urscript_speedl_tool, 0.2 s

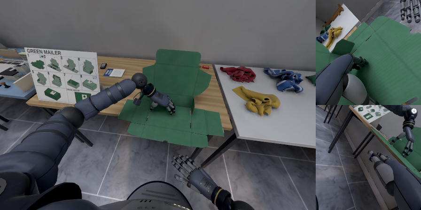R 131 611 90, -24 93 27, -62 -37 69, 30, tips 56 104 74, 27 144 97, 5 154 102, -18 145 97, -39 122 87. L 23 507 396, 4 100 6, -98 2 22, 96, tips 16 12 122, 21 -106 124, 4 -108 125, -12 -107 121, -28 -104 102. Base. Head 8 49. Camera 1301, 0 75 66, 100 0 0

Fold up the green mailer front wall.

speedl(in_tool([-0.039, 0.212, 0.077, 0.04, -0.02, -0.01]), a=5) # right
rq_move(177) # right
set_thumb([0.000, 0.000, 0.000]) # right
set_index([0.000, 0.000, 0.000]) # right
set_middle([0.000, 0.000, 0.000]) # right
set_ring([0.000, 0.000, 0.000]) # right
set_little([0.000, 0.000, 0.000]) # right
speedl(in_tool([0.000, 0.000, 0.000, 0.00, 0.00, 0.00]), a=5) # left
rq_move(18) # left
set_thumb([0.000, 0.000, 0.000]) # left
set_index([0.000, 0.000, 0.000]) # left
set_middle([0.000, 0.000, 0.000]) # left
set_ring([0.000, 0.000, 0.000]) # left
set_little([0.000, 0.000, 0.000]) # left
set_base([0.000, 0.000, 0.00])
set_head([0.00, 0.00])
